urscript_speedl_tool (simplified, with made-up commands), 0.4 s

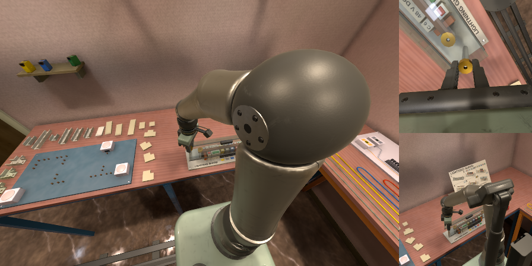R -44 518 364, 0 100 0, -36 0 -93, 23. Base. Head -12 49. Camera 632, 0 75 66, 100 0 0

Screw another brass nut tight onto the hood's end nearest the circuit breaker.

speedl(in_tool([0.000, 0.000, 0.001, 0.02, 0.01, 2.05]), a=5)
rq_move(255)
set_base([0.000, 0.000, 0.000])
set_head([0.00, 0.00])
